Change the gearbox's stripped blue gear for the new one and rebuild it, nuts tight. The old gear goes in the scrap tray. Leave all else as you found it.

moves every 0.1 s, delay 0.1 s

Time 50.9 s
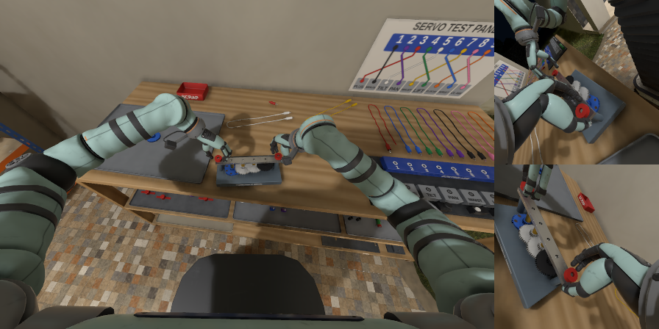C556 R528614338499600499474501597033t512516604i520562606m505562605e593598281 L476614336499600500404499529033t512483604i520437605m505438605e402572294 E501548

R499498499501551499500t500503500i500496500m500497500 L501498499499552500500t500496500i500504500m500504500
R499498499501542499500t500505500i500494500m500495500 L501498499500543500500t500495500i500505500m500505500
R499498499501534499500i500494500 L501497499500534500500i500506500m500505500
R498497499501530499500t500504500i500494500m500495500e431527482 L500497498500530501500t500496500i500506500m500506500
R499498498500523499500t500504500i500494500m500495500e432523476 L500499498500523501500t500496500i500506500m500506500
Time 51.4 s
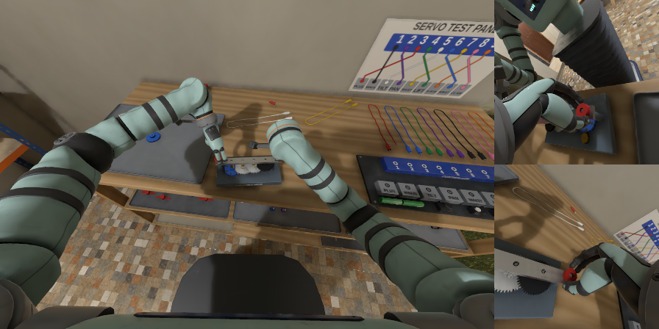C556 R527613338498600500549501587024t512520605i520556606m505557605e564610277 L476614335500600500452500588023t512479604i520443605m505443606e419568304 E501548

R499501497499511498500t501500500i500494500m500495500 L500500499500511501500t500501500i500506500m500506500
R499501498i500499499m500495500 L501500499t500497499i500502499m500502499
R500501498t501506499i499494498m500497499 Lt501489497i499504498m500505497
Rt501514496i498491497m500494497 Lt501481494i498507497m500507496
Rt502520494i498489497m500492496 Lt501480494i498509497m499508496
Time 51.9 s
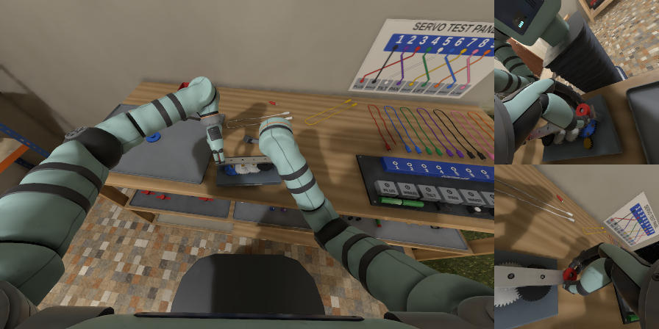C556 R528614338499600500557501582020t512522604i521554605m505554605e556613274 L476614335500600500461500592019t513478604i520446605m506446605e421567305 E501548

hold
Ri498488497m499491497
Ri498488496 Lm500508497
R499499499500488500500 L500499499500488500500
R499499499500466500500e564484518 L500499499501466500500
R500499499500451500500 L501499499501452500500
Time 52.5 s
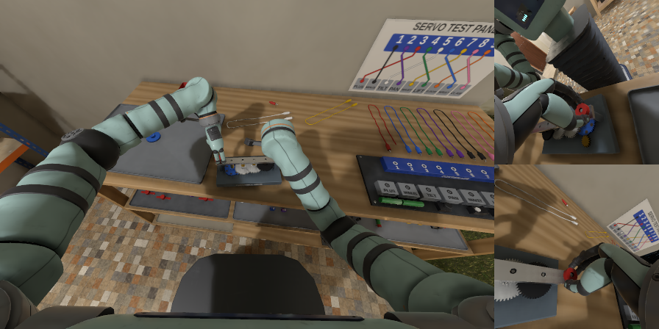C556 R528614338500600500536500593018t511523604i521554606m504553605e569610277 L476614336499600500439499580018t512477604i520446605m505446605e416569302 E501548

R500499498499447500500t504516496m501493497e573470510 L500499499500448499500
R500499498498446501500t504518495m501493497 L500499499500447499500
R499499498499445501500i497487496 L500499499500446499500e467508476
R499499498500446501500m500492496 L500499499500447499500
R500499498499446501500t504517495m500491496e513489502 L500499498501447500500
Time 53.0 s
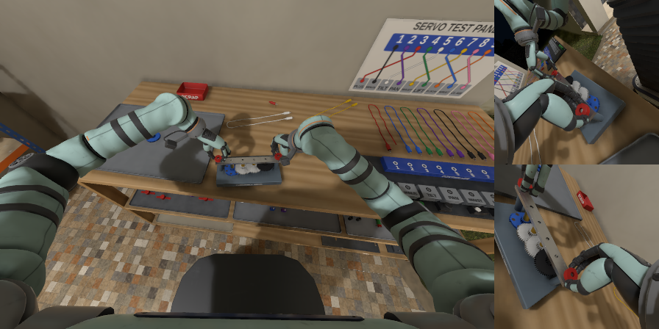C556 R528614338501600500439501580018t512523604i520554606m505554605e597597280 L476614336499600499400499490018t512477604i520446605m505447605e397572290 E501548

R501499498499446501500 L500499498501447500500e485498488
R500499498500447501500 L500499498500447499500
R500499498500447501500 L500499498500447499500
R501499498499446500500 L501499498501447500500
R500499499499447500500e474481528 L501499499501447501500
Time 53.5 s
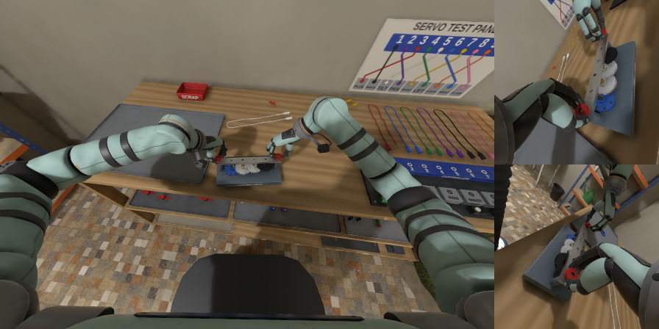C556 R528614338501600500401501489018t512523604i520554606m505554605e594589288 L476614335501600499456499410018t511477604i520446605m505446605e395573288 E501548

R500499499500447500500 L500499499500446501500
R501499498500447500500 L500499499500446501500
R501499499500447500500 L501499499500447502500
R500499499500460500500 L501498499501460502500
R500499499500481499500 L501498499501481502500
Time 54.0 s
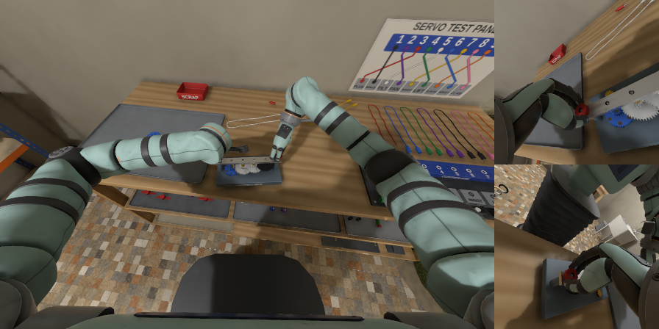C556 R528614338500600500451500413018t513522604i520553606m506553604e578576301 L476614335502600500547499412018t512477604i520446605m505446605e413573299 E501548

Rt501519494i499488496m499493498
hold
hold
R500496499 L500496498
R500494498 L500494498
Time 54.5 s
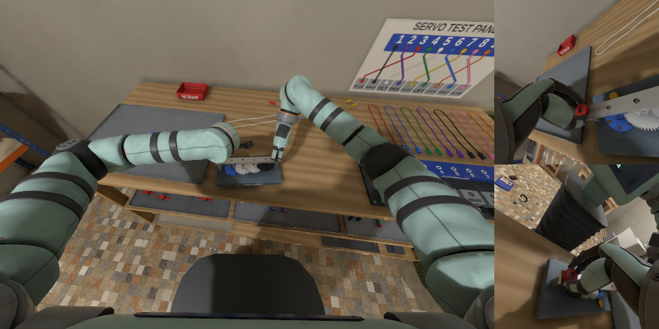C556 R527614338501600500455500411018t512523604i521553606m505554605e577575302 L476613335501600500551500414018t512477604i520446605m505446605e414571301 E501548

R500495498 L500495498
L500497498
Lt504482494
hold
R500497499 L501497498
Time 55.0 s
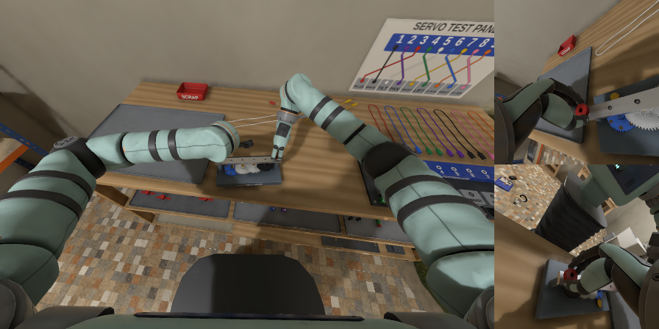C556 R527613338501600500454500411018t512523604i521553606m505554605e578574302 L476613335500600500551500414018t513477604i520446605m505446605e414570301 E501548

R500493499 L501492498
R501489498500501500500 L499487499500501500500
R503485497500507500500 L492484501500508500500
R507483497500514500500 L483486503500517500500
R513489495500526500500e525511487 L471499505499528500500e458519470
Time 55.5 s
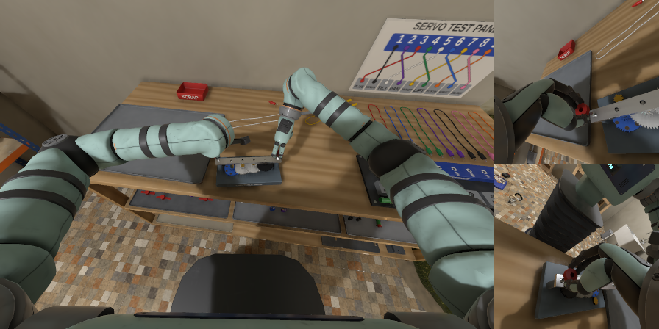C556 R529607337501600500445501417018t512523604i521553606m505554605e582572302 L472607336501600500539500408018t513476604i520446605m505446605e408570298 E501548

R517497493500538500500 L462514507499536500500
R521502493500544501500 L463528507501537500500t501483495i498510497m500508497
R523506493500547501500 L467537507501533500500
R524513493500548500500e535526460 L471539506501528499500
R524519493500548500500e529526457 L476539505501524499500
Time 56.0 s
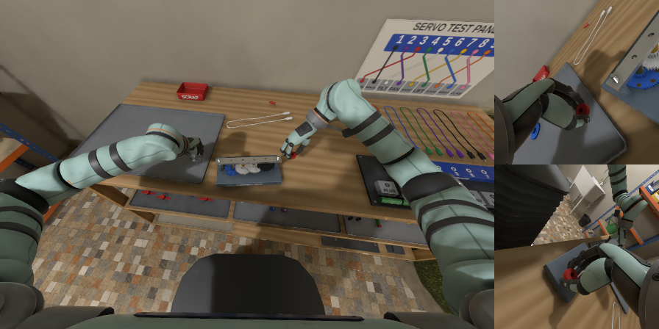C556 R540610334501600500401501485018t512523604i521553606m505554605e603585284 L454623340500600499477499403018t513477604i520446605m505446605e386577277 E501548

R523523493500548501500e525525455 L484533503501516499500
R523526493500547501500e519523455 L491524501501507499500
R523528493500547500500e513522456 L496514500500502500500
R522527493500546500500e506521460 L500506499
R519527494501539500500e499521467 L501502499500500500500
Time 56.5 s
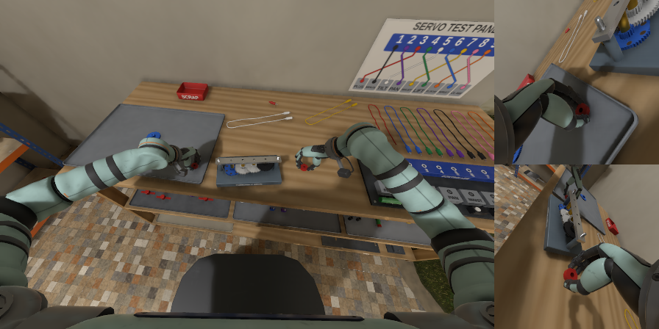C555 R553624331500600499428501570018t512523604i522553606m505554605e613597260 L449635342500600499463499407018t513477604i520446605m505446605e384580272 E501548

R514526495501530499500e493521475
R508522497500518499500
R502517498500507499500t503518494i497488496
R500511499500502499500
R500505499
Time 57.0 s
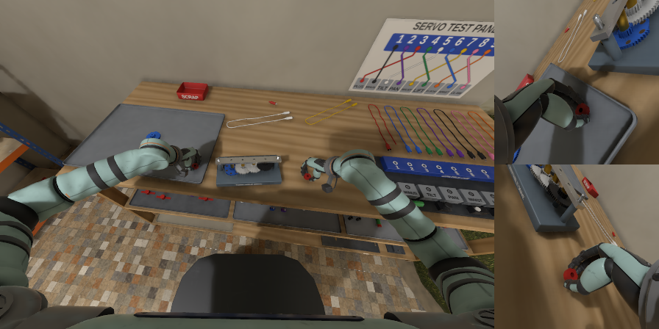C556 R557635330500600499453500588018t512523604i521553606m505554605e611604251 L449635342500600500463500407018t513477604i520446605m505446605e384580272 E501548

hold
hold
hold
Rt501509498i498494498m500497499 Lt500491498i499505499m500504499
R500498499t499500500i500499500m500499500 L500498499t499500500i500501500m500501500
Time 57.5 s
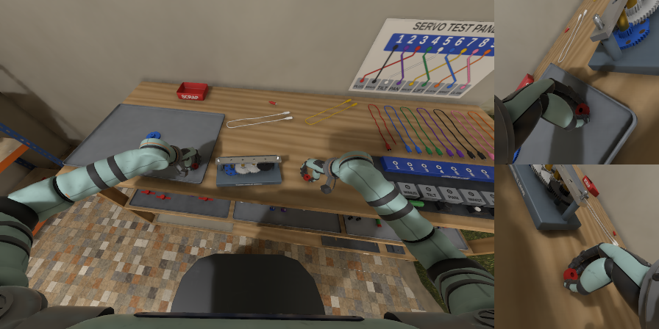C556 R557636330500600499453501588018t513523604i521553606m505554605e610605251 L449635342500600500463500407018t513477604i520446605m505446605e384580272 E501548

Rt500499500i500501500m500501500 Lt500501500i500499500m500499500
Rt500499500i500502500m500502500 L500497499t500501500i500498500m500498500
R500495499t500499500i500502500m500503500 L500493499t501501500i500497500m500497500
R500492499t500498500i500503500m500503500 L501487499t501502500i500497500m500497500
R500488499t500492500i500509500m500508500 L505477499500499500500t500507500i500493500m500493500
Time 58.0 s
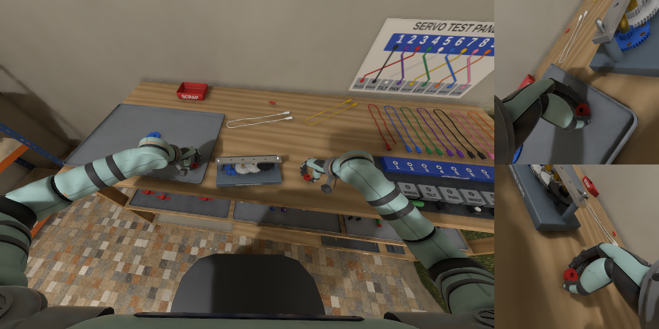C556 R557634330500600499453501588024t512520605i521556606m505557605e611604251 L449632342500600500463500407024t513480604i520442605m505443605e384579273 E501548

R500484499t500494500i499508500 L511467498500497500500t500502500i500498500m500497500
R500486500t500497500m501505500 L520460497500495500500t500504500i500495500m500494500
R500491500m501502500 L527458497500494500500t500502500
R500495499 L534463496500493500500
L540470496500491500500
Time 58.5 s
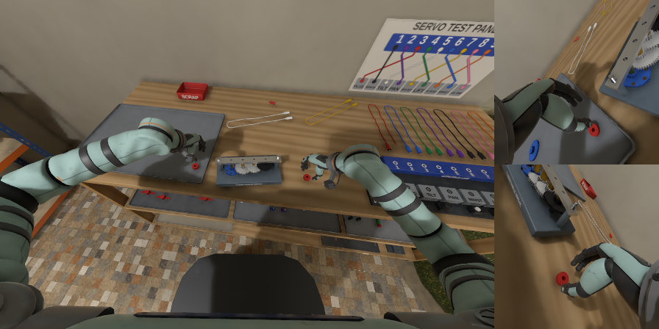C556 R557629330500600499453501588036t512515605i520564606m505563606e612602254 L461612341500600500472500404036t513485604i520436605m505436605e389573283 E501548

L546481495500489500500
L550490494500488500500
L552494494500488500500
R500498499 L552495494500488500500
L548497494500488500500
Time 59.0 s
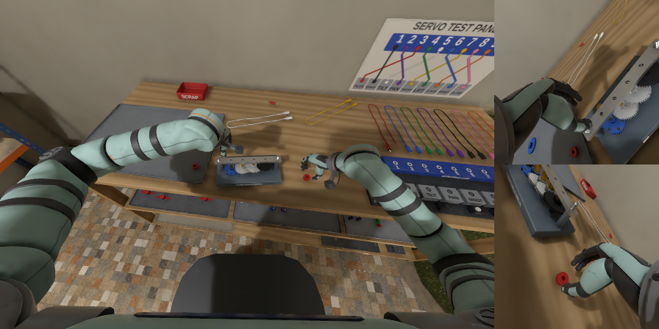C556 R557629330500600499453501588036t512515605i520564606m505563606e612602253 L489607338500600499494499400036t513485604i520436605m505436605e414573300 E501548

L541499495500490500500
L526501496501494500500
L512502497501497499500
L504501498
hold
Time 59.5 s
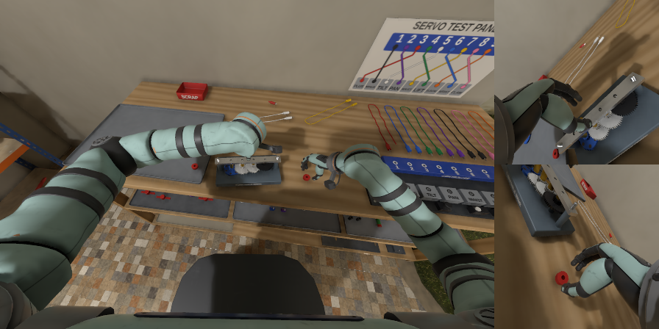C556 R557629330500600499453501588036t512515605i520564606m505563606e612602253 L502608337500600500505500400036t513485604i520436605m505436605e429573305 E501548

L499499499500500500500
hold
L499498499
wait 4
L498499499
R498498499
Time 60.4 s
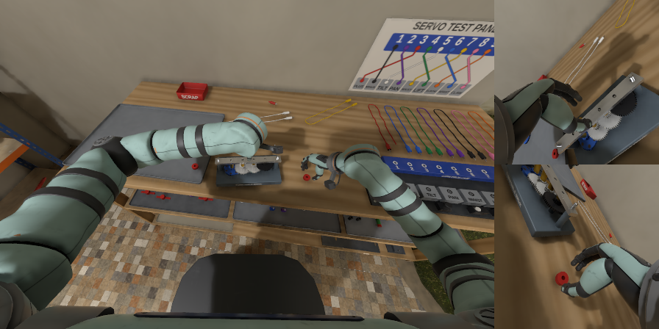C556 R557629330500600499453501588036t512515605i520564606m505563606e612602253 L502608337500600500505500400036t513485604i520436605m505436605e429573305 E501548

hold
hold
hold
L499501498
L499505498
L499510498
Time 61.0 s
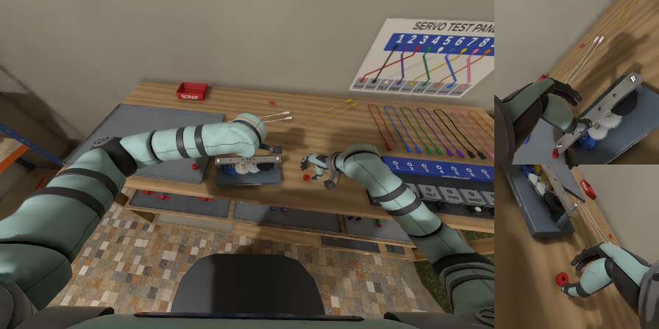C556 R557629330500600499453501588036t512515605i520564606m505563606e612602254 L501609337500600500505500400036t513485604i520436605m505436605e428574304 E501548

L499513498500499500500
L499513499
L499513499t500496500i500503500m501503500
L499510499t500494500i500505500m501505500
L499505499i500505500
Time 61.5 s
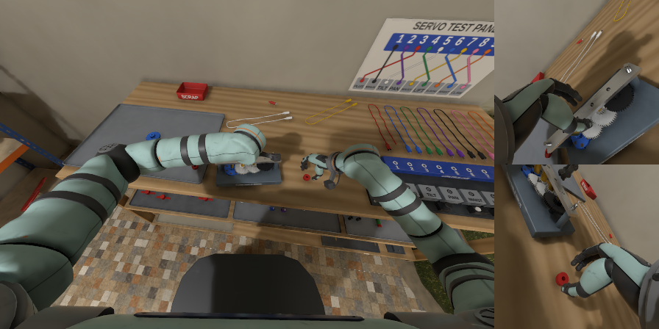C556 R557629330500600499453501588036t512515605i520564606m505563606e612602254 L501617337500600499506499400034t513484605i520437605m505437605e428578303 E501548

Lt500495500i500505500m500505500
L500499498t500496500i500505500m500505500
Lt500496500i500505500m500505500
L499499499t500496500m500505500
Lt500498499m500502499
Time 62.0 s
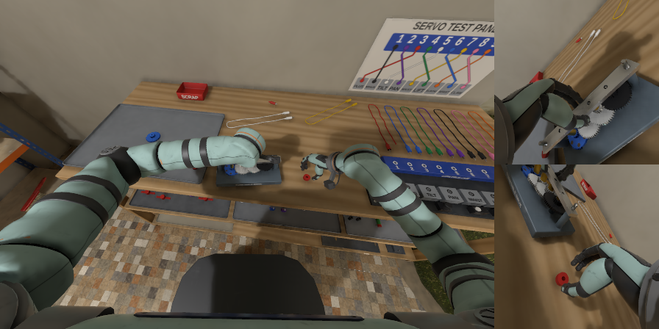C556 R557629330500600499453501588036t512515605i520564606m505563606e612602254 L501618337500600500506500400021t513477605i520444606m506444606e428579302 E501548

Lt501489497i499506498m499505498
Lt502481494i499510497m499509496
Lt502479493i498511497m499510496
Lt502479493i498512497m499511496
hold
Li499512496m500511496
L499497499
L499495498
L499492498
L500489498
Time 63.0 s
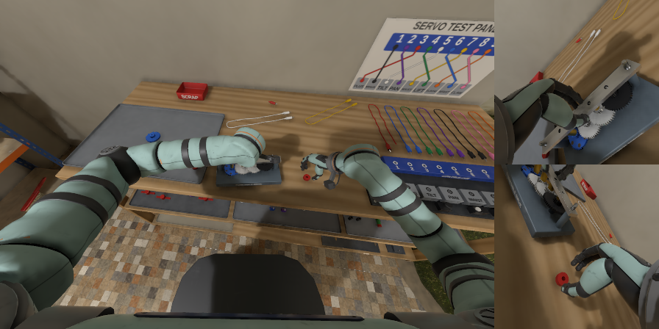C556 R557629330500600499453501588036t512515605i520564606m505563606e612602253 L501617337500600500506500400018t513476604i521445605m506445605e428578302 E501548

L500487498
L499487498
L499486499
L499485499
L499487499
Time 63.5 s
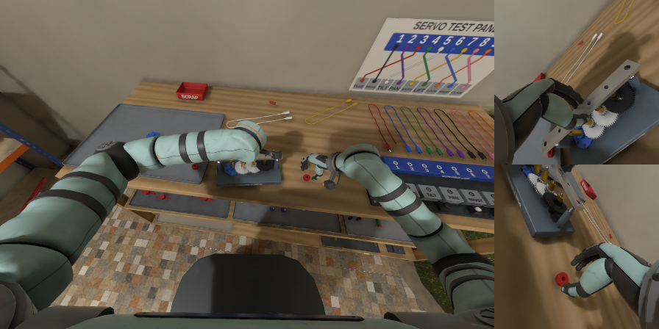C556 R557629330500600499453501588036t512515605i520564606m505563606e612602253 L501611336500600500506500400018t513476604i521445605m506445605e429575304 E501548

L499490499
hold
hold
hold
R495492500500501500500t500502500i500497500m500498500 L492498500
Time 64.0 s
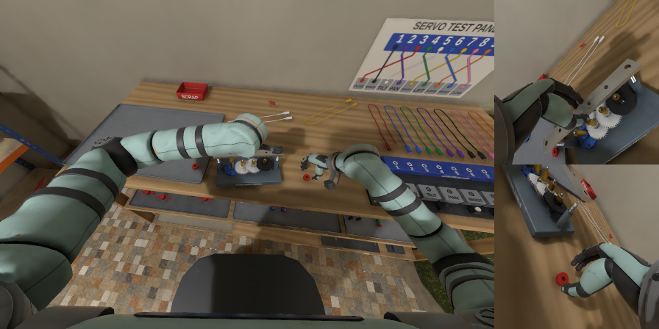C556 R557629330500600499453501588036t512515605i520564606m505563606e612602253 L501608337500600500506500400018t513476604i521445605m506445605e429574304 E501548

R489485501500503500500t501506499i499495499m500497499 L482498503
R482476503500505500500t500503500i500496500m500497500 L469499507
R475468504501507500500t500503499i500497499m500498499 L457499510
R470465504501509500500t501509498i500495499m500495499e482495533 L451498512
R467466505500510500500t500501500i500498500m500499500e477495537 L449498512
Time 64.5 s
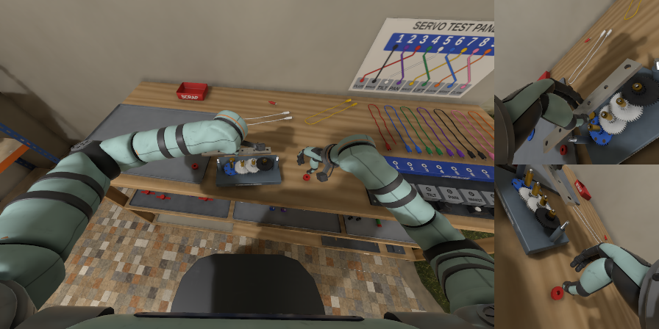C556 R548618332500600500461500592027t513519604i520559605m505560605e607600266 L486608340500600500506500400018t513476604i521445605m506445605e412573299 E501548

R464475506500511500500t500506499i500496499m500497499 L449500512
R459485506500512500500t499497502i500502501m500501501 L450502512
R456492507500514500500t500497501 L452506512
R456497507500514500500m500501501 L453512511
R464502506501511500500t500498500i500501500 L454518511
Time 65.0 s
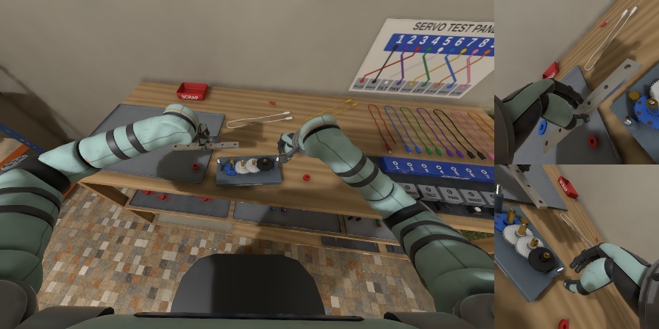C556 R526609336500600499484501599025t513521605i520558606m505559605e587598284 L459611348500600500506500400018t513476604i521445605m506445605e393572287 E501548

R474506503501508500500 L456522510
R486507501 L458525510
R496506500500501501500 L460526510
R501503499 L465526508
L472525506
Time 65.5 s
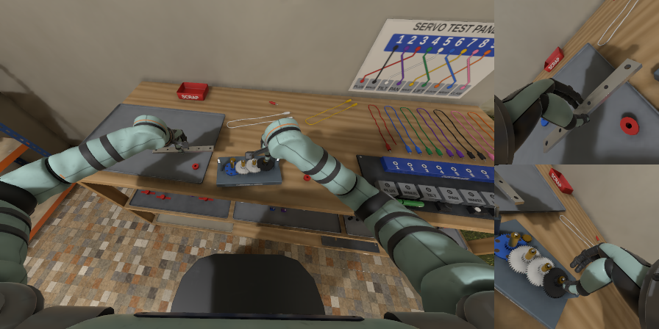C556 R516612338500600500494500600026t513520604i520559605m505559605e580600286 L435625354500600499506499400018t513476604i521445605m506445605e384575276 E501548

L482521504
L492515501
L498509499
L501503499
hold
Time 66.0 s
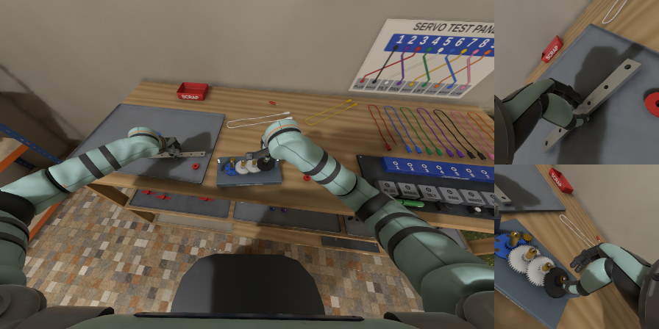C556 R516613338500600500494500600026t513520604i520559605m505559605e580600286 L428635355500600500506500400018t513476604i521445605m506445605e384578274 E501548

hold
hold
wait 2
R502499499 L503498499e501498503
hold
R502498499 L502497499
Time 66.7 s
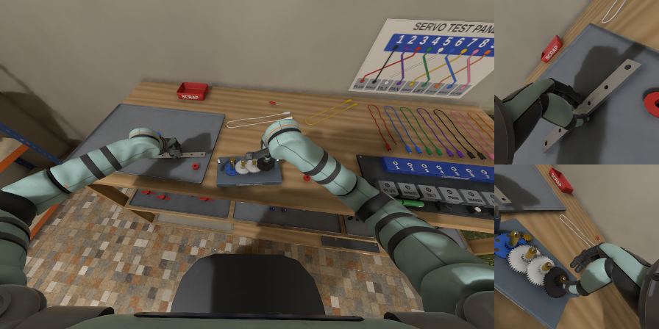C556 R517613338500600500494500600026t513520604i520559605m505559605e580600286 L428635356500600500506500400018t513476604i521445605m506445605e384577274 E501548

hold
hold
R501503498 Lt502483494i498509497m499508497
R501507498 Lt501493498i499503499m500503499
R501512499 L501497499t500501500i500499500m500499500
